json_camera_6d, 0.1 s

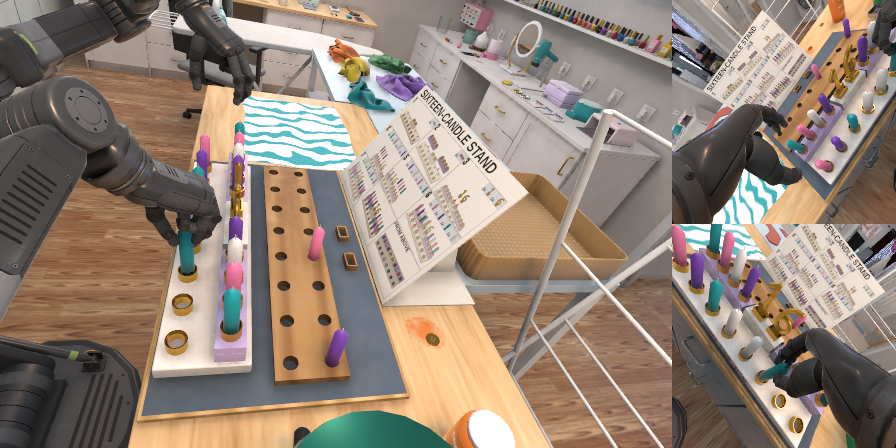R -218 16 532, -19 75 64, 81 -25 53, 12, tips 15 33 124, 25 60 125, 7 60 125, -10 43 56, -22 42 51. L -225 -256 707, -20 76 62, -95 -31 8, 70, tips 15 -4 124, 24 -89 125, 6 -89 125, -10 -40 66, -21 -39 59. Base. Camera 508, 20 -76 -62
{"right": {"position": [-0.218, 0.016, 0.532], "rotation": [-0.557, -0.616, 0.557, 0.809, -0.251, 0.531], "gripper": 0.012, "thumb": [0.015, 0.033, 0.124], "index": [0.025, 0.060, 0.125], "middle": [0.007, 0.060, 0.125], "ring": [-0.010, 0.043, 0.056], "little": [-0.022, 0.042, 0.051]}, "left": {"position": [-0.225, -0.256, 0.707], "rotation": [-0.251, 0.573, -0.780, -0.947, -0.312, 0.076], "gripper": 0.070, "thumb": [0.015, -0.004, 0.124], "index": [0.024, -0.089, 0.125], "middle": [0.006, -0.089, 0.125], "ring": [-0.010, -0.040, 0.066], "little": [-0.021, -0.039, 0.059]}, "base": [0.000, 0.000, 0.000]}

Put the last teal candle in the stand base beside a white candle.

{"right": {"position": [-0.220, 0.025, 0.540], "rotation": [-0.556, -0.616, 0.557, 0.809, -0.251, 0.531], "gripper": 0.000, "thumb": [0.015, 0.037, 0.123], "index": [0.024, 0.058, 0.124], "middle": [0.007, 0.058, 0.124], "ring": [-0.010, 0.043, 0.055], "little": [-0.022, 0.042, 0.050]}, "left": {"position": [-0.225, -0.256, 0.708], "rotation": [-0.251, 0.573, -0.780, -0.947, -0.312, 0.076], "gripper": 0.070, "thumb": [0.015, -0.004, 0.124], "index": [0.024, -0.090, 0.125], "middle": [0.006, -0.089, 0.125], "ring": [-0.010, -0.040, 0.066], "little": [-0.021, -0.039, 0.059]}, "base": [0.000, 0.000, 0.000]}
